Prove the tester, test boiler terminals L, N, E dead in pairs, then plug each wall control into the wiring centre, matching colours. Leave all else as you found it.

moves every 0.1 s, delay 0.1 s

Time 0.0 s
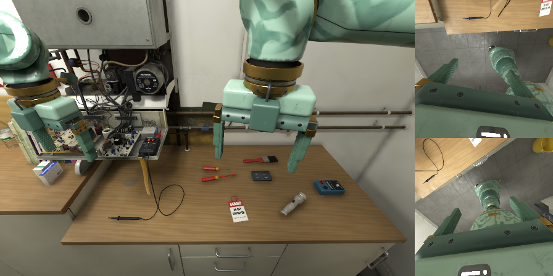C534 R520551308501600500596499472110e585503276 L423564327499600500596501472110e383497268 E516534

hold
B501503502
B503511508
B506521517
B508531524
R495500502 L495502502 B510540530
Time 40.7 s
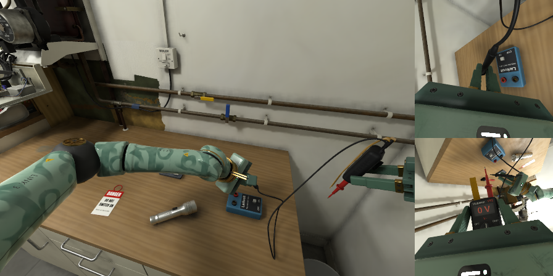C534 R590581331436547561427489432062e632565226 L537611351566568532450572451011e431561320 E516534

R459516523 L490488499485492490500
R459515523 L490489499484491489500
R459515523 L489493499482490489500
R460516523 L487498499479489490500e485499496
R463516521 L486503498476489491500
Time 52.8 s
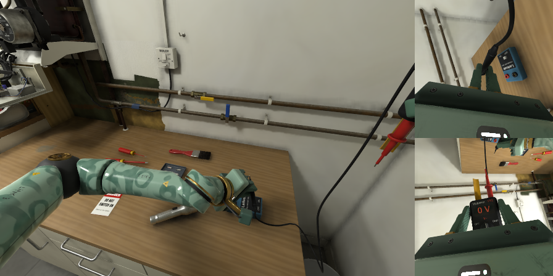C534 R567521298491562578401500488061e630526236 L532602334571555544445582486011e423568316 E516534

L465466486482494496500
L465466486482494495500
L464464487481494494500
L463461487480493493500
L462457487479493492500
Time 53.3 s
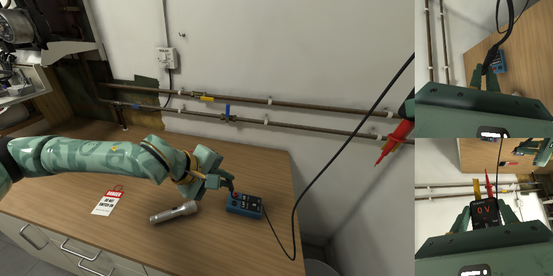C534 R567521298491562578401500488061e630526236 L513584327571562532455576453011e404554312 E516534

L461454487477492492500
L462453487475492492500
L463451487474492492500
L464449490474492491500
L465446494472491490500
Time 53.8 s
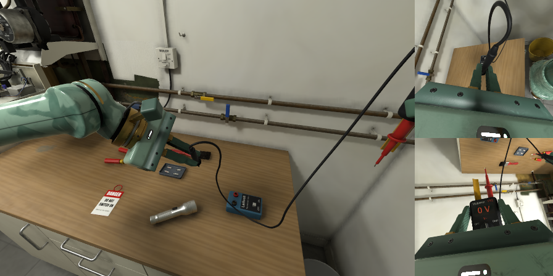C534 R567521298491562578401500488061e630526236 L493560321576563516474552419011e383541296 E516534

L468445499471490490500
L470444503470490490500
L472442506470490489500
L475445506472491489500e498491495
L484466504482494493500
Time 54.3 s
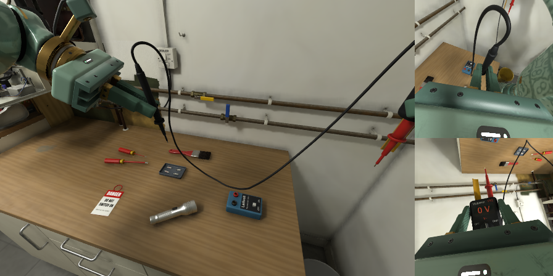C534 R567521298491562578401500488061e630526236 L476531322585553500497504400011e376537286 E516534

L494487501
L500498500
hold
hold
hold
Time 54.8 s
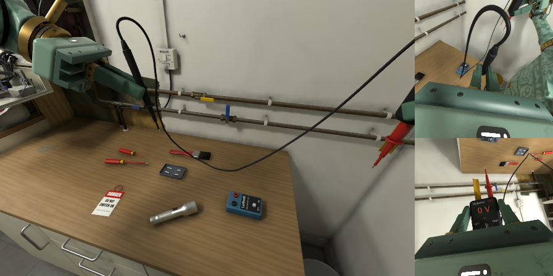C534 R567522299491562578401500488061e631526236 L474527323587549498501494400011e376536286 E516534

hold
hold
hold
B500501500
B500504500
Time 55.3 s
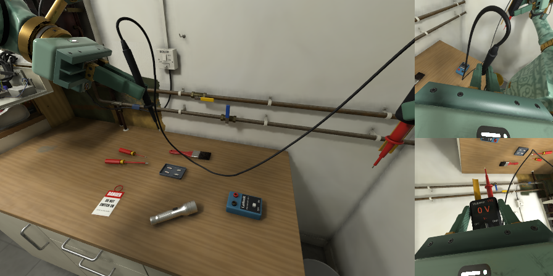C534 R567522299491562578401500488061e631526236 L474527323587549498501494400011e376536286 E516534

B499507500
B499510500
B499514500
B499518500
B499521500
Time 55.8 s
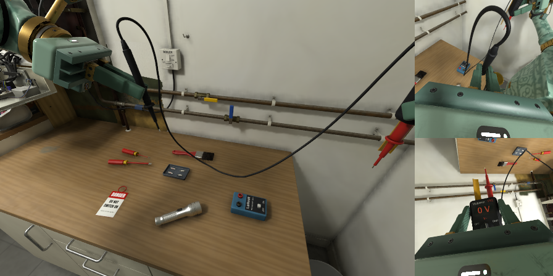C534 R567522299491562578401500488061e631526236 L474527323587550498501494400011e377536286 E516534

B499523501
B498526501
B498529500
B498533500
B498535500
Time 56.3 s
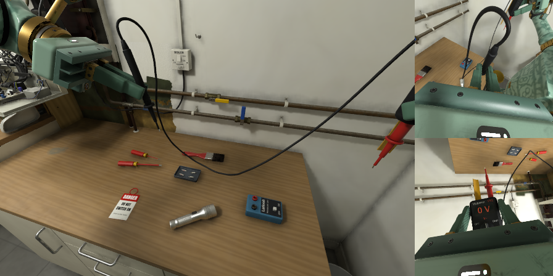C534 R567522299491562578401500488061e632526236 L474527323587550498501494400011e377536286 E516534

B497538500
B497541500
B497543501
B497545501
B497546500
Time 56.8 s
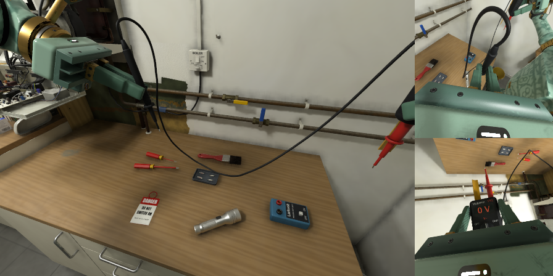C534 R567522299491562578401500488061e633526236 L474527323587549498501494400011e378536286 E516534

B497549500
B497551500
B497552501
B497553501
B496555501
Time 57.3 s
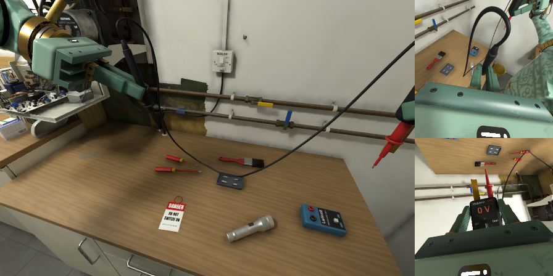C534 R567522299491562578401500488061e634526236 L474527323587549498501494400011e379536286 E516534

B496556500
B496557500
B497558500
B496558501
B496558501
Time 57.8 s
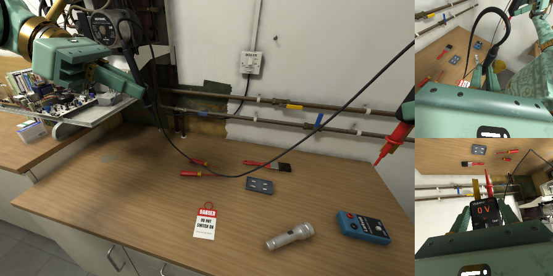C534 R567522299491562578401500488061e634526236 L474527323587549498501494400011e379536286 E516534

B496558501
B497558500
B497557500
B496556500
B496555501
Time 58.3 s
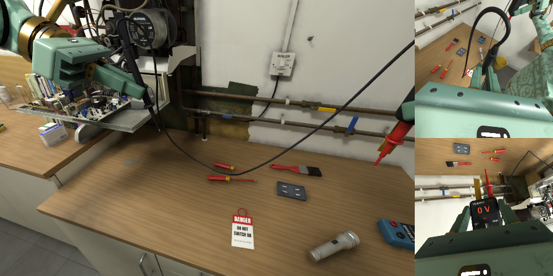C534 R567522299491562578401500488061e634526236 L474527323587549498501494400011e379536285 E516534

B496555501
B497553500
B497553500
B497551501
B497549501
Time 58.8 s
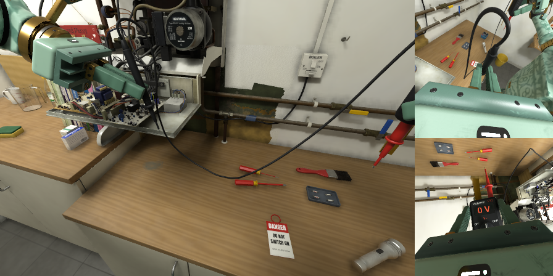C534 R567522299491562578401500488061e633526236 L474527323587549498501494400011e379536285 E516534

B497546500
B497545500
B497542500
B497541501
B497538501
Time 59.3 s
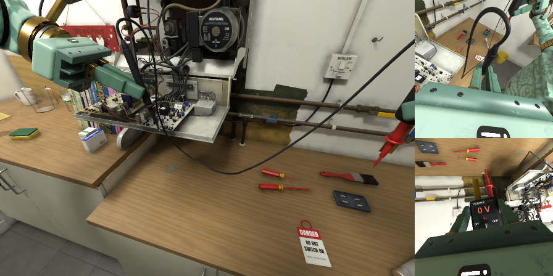C534 R567522299491562578401500488061e633526236 L474527323587549498501494400011e378536286 E516534

B498535500
B498532500
B498529500
B498526500
B499523500
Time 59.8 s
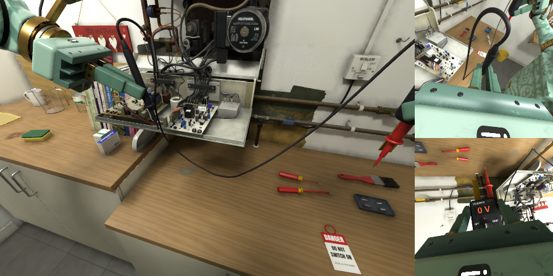C534 R567522299491562578401500488061e632526236 L474527323587549498501494400011e377536286 E516534

B499521501
B499517500
B499513500
B499510500
B499507500
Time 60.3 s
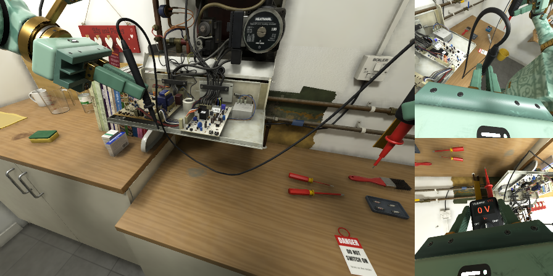C534 R567522299491562578401501488061e631526236 L474527323587549498501494400011e377536286 E516534

hold
hold
hold
hold
hold
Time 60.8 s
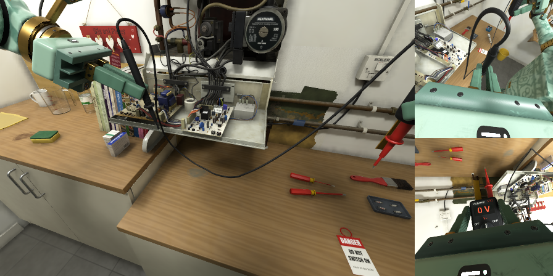C534 R567522299491562578401500488061e630526236 L474527323587549498501494400011e376536286 E516534

hold
hold
hold
hold
hold
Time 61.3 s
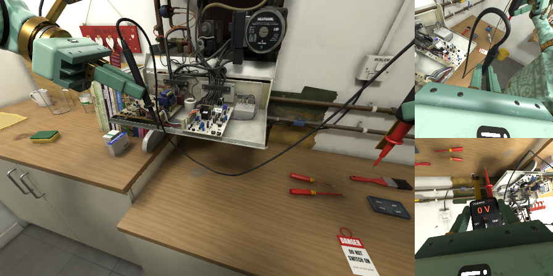C534 R567522299491562578401500488061e631526236 L474527323587549498501494400011e376536286 E516534

R488498519502496501500 L506498513500498500500
R476497538503491502500 L513497528499495499500
R472498547503490503500 L516498535498494499500
R471497547504490504500 L516498535499494499500
R470496544504489504500 L516497532500493499500
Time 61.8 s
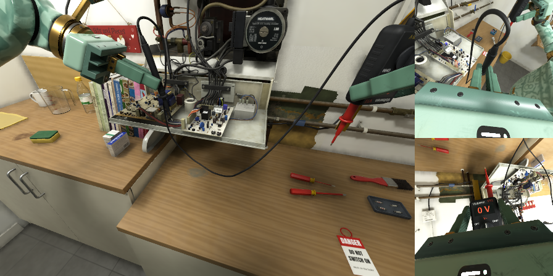C534 R558521314479559578403498476061e626528247 L479526335587549502507492401011e381535292 E516534

R471496543504489503500 L516497531500493499500
R470497544504490504500 L516498532499493499500
R469499544504490504500 L516499533499493499500e519494517
R468500543505489504500 L517500533499493499500e517493514
R468501541505489504500 L517500531500493499500e520495515
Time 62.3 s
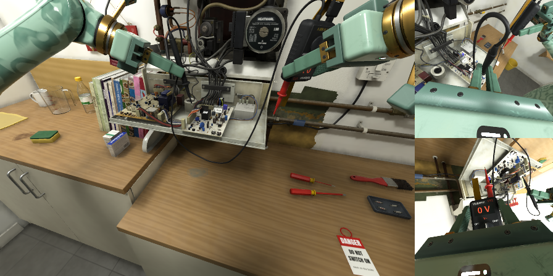C534 R541520338461553575410494457061e614533265 L488525353587548512519490402011e391533303 E516534

R467501540504489504500 L517501531500492499500e519498514
R466501540504489503500 L517502531499492499500
R468503540504490503500 L515504527499494499500
R473504538503492504500 L513504522500496499500
R484505532502495503500 L511504517
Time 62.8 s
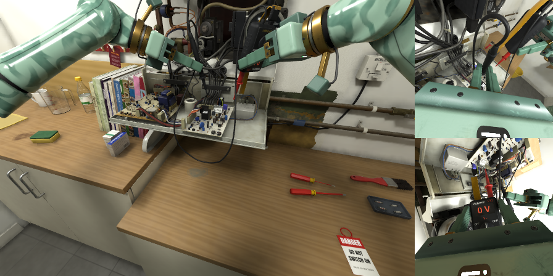C534 R524521361443546568421492439061e597538279 L497526369586547521530488405011e402531310 E516534

R494505525502498501500 L510503513
R499503514 L506502507
R500500504 L502500502
hold
hold
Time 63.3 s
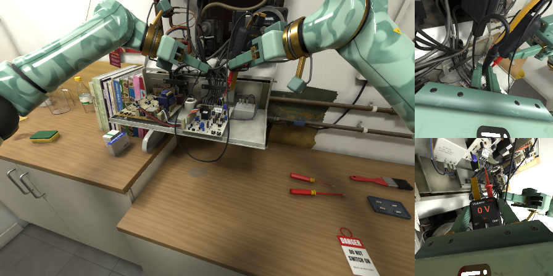C534 R521523370440543567423492437061e589539283 L501528374586547522531488405011e407532314 E516534

hold
hold
hold
R501498499
hold
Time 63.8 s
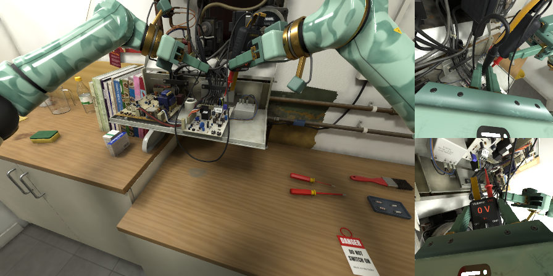C534 R521523370440543567423492437061e589539283 L501528374586547522531489405011e407532314 E516534

hold
hold
R497503501 L503505498
R494506503 L505511498
R493508504 L505514498
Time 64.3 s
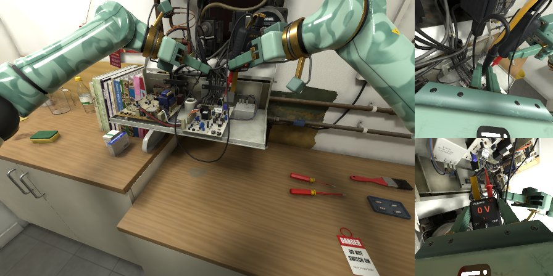C534 R520524371440543567423492437061e589539283 L501529374586547522531489405011e407532314 E516534

R493508504 L504512498
R495508503 L502510498
R496508502 L501507499
R498507500 L500505499
R499506499 L500504499
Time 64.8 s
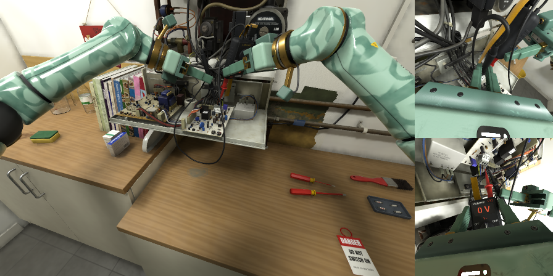C534 R517529373440543567423492437061e586542284 L503535373586546522530489405011e407535314 E516534

R500505499
R500504499 L500503499
hold
L500503500499500502500
hold
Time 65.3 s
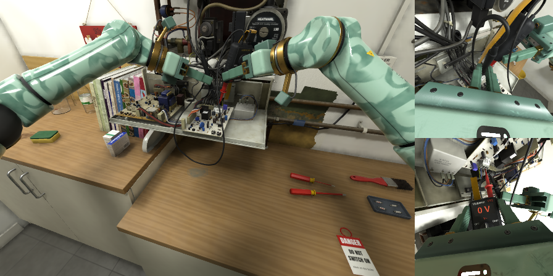C534 R517531373440543568423492437061e587544284 L503536373586545522531489405011e406536314 E516534

hold
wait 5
R500495500
R501491500
R504491498
R507496497 L500503499
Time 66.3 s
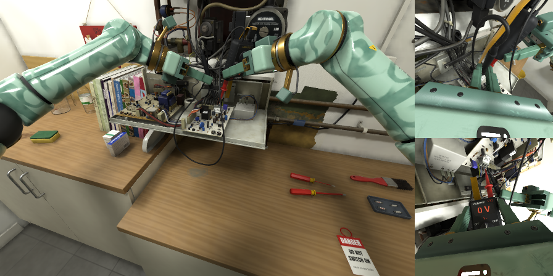C534 R518529373440544567423492437061e586542284 L503536373586546522531488406011e406536314 E516534

R506501498
R502505499
R499505499
R499504499
R500502499
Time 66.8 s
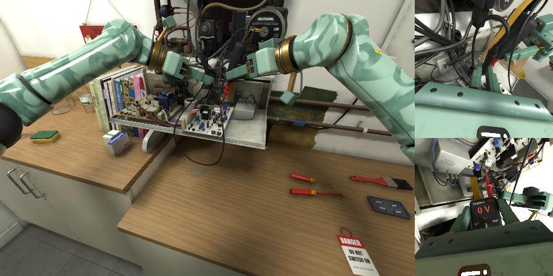C534 R520531372440543567423492437061e588543284 L503536373586546522531488406011e406536314 E516534

hold
hold
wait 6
L500497499
L501493499
L504493498
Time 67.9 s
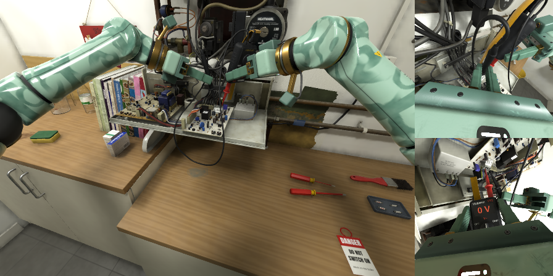C534 R520531372440543567423491437061e589544283 L503535373586547522531488406011e407536314 E516534

L507497497
L506501498
L502504499e499499499
L500506499
L499505499
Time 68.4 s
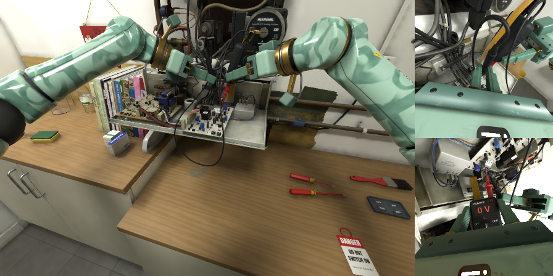C534 R520532372440543567423491437061e589545283 L505536373585547522531488406011e408535315 E516534

hold
L500502500
hold
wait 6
R501489499 L499491498
R503479496500499498500 L495481494
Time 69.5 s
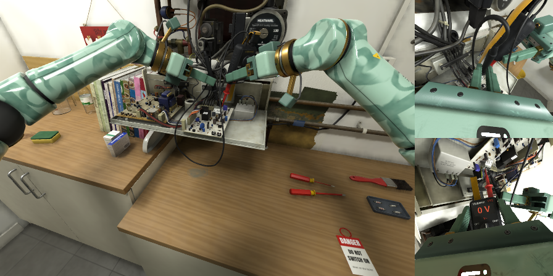C534 R520532372440543568423492437061e589545284 L505536373586546522531488406011e407536315 E516534

R506474485501493492500e502477500 L484478480500501503500
R508479474502486484500 L472484465499503505500
R508486467504482477500 L465489456498504507500e466491478
R508491465505479473500e506481493 L461494451498505508500e465491473
R508496466506479473500e507472491 L460500449498506510500e467497472
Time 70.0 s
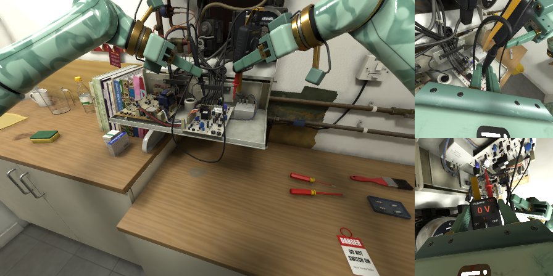C534 R523522363440555558435510424061e591532281 L494528360583553519529489405011e398530308 E516534

R508499471506479473500 L460507450497507511500e471499473
R508502477505480474500 L465521454498510514500
R507508482503481476500 L470539461498513517500
R507509486504482476500 L477553473499515519500
R507509488506483477500 L484560483500516519500
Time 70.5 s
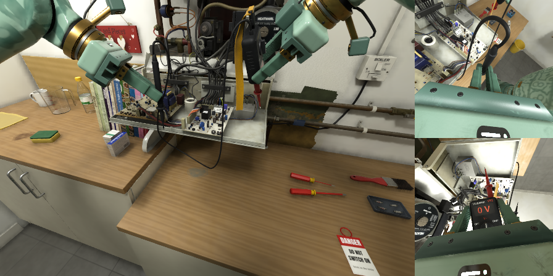C534 R527523349453577544480539410062e593518277 L475536336570571507517492402011e383531295 E516534

R506509490506483478500 L488564487501516518500
R506510492505483479500 L489564489502515518500
R503512496504483479500 L489563490503514518500
R502513500503483478500 L489562491504514518500e504508506
R502513502504483478500 L489562492505513518500
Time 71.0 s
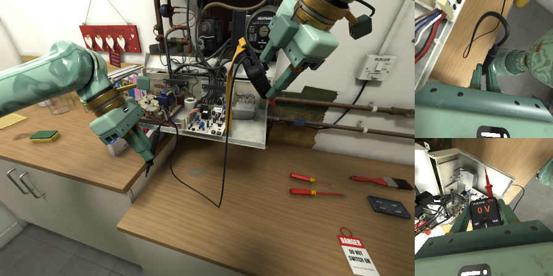C534 R530529344474588540528546416062e590510275 L467570329542590492491496401011e383537296 E516534

R502513502506483478500 L491562493506512519500
R502514504507482477500 L497562494507511522500
R502515507506481476500 L503561496508509525500
R502517509505480475500 L509559499510507528500
R501519511505480473500 L515556502511504530500
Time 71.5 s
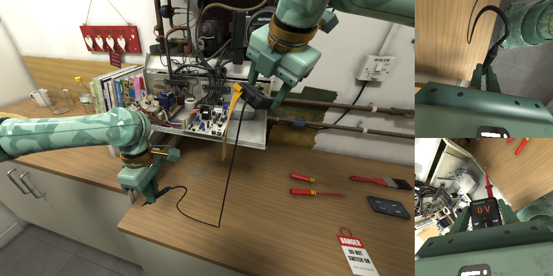C534 R531537347500590545570532437062e584506275 L464604326504600497470499405011e393544306 E516534

R501518512507479473500 L520551504511502531500
R500517512509479475500 L522548506511502531500
R500510507506487485500 L523540513510501527500
L524532520509500522500
R499498499500499500500 L523524525507500517500
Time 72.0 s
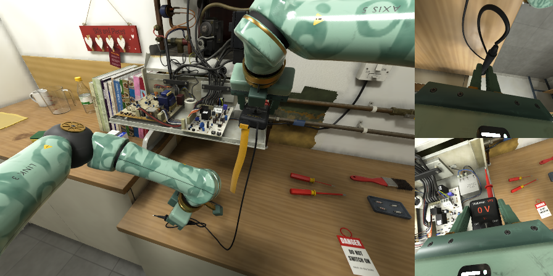C534 R532547353520579558595500468062e578504277 L474631330451586517466499406011e435553322 E516534

L521520527506500513500
L515518520504500508500
L508517510502500504500
L502510504
L500503501501500500500
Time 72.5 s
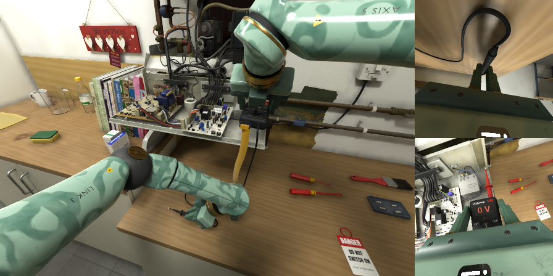C534 R532546353519579558595500469062e578504277 L483643341433571524466499406011e460565317 E516534

hold
hold
hold
hold
hold
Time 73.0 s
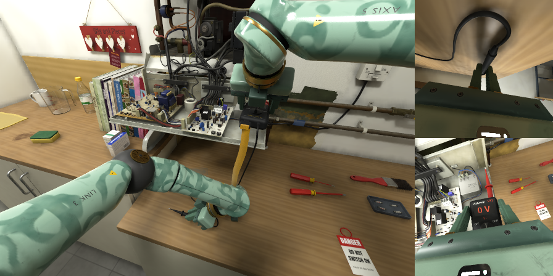C534 R532546353519579558595500469062e578505277 L483644341434571524466500406011e460566317 E516534

R499499498 L500499500
hold
hold
hold
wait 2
R500507502 L500503500
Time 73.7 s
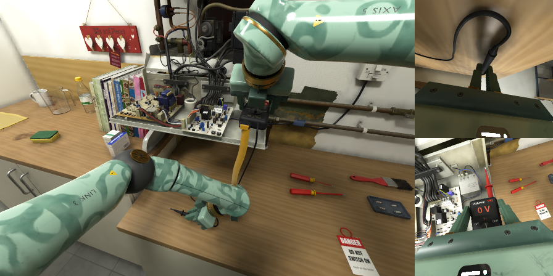C534 R532546353519579558595500469062e578504277 L483644342434571524466500406011e460566317 E516534

R500514505 L499506500
R500518506 L500505499
R500517505e501514507 L500502499500500500523
R500515503e502512505
R500513502 L499497499
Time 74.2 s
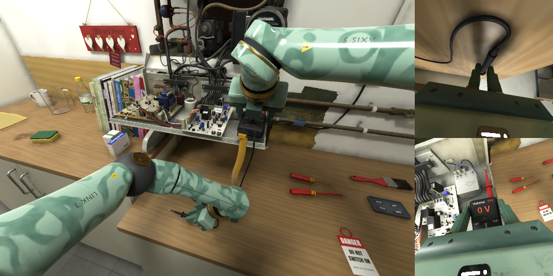C534 R532555356519579558595500469062e578509279 L483646341433571524466500406031e461567316 E516534

R500510501 L498485498500500498500
R500509499 L493474496498500493500
L480473487493499482500
R500505499500500500522 L468477477489497470500
L462478471489492463500
